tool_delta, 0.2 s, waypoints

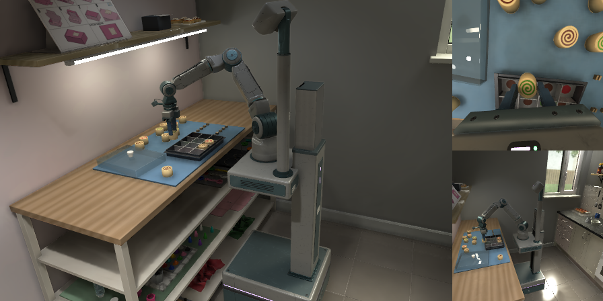R -314 670 1798, -1 100 0, 27 0 96, 42. Base. Camera 781, -2 40 91, 100 6 0

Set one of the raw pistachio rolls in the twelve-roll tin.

R463502507500499500499 B500500500
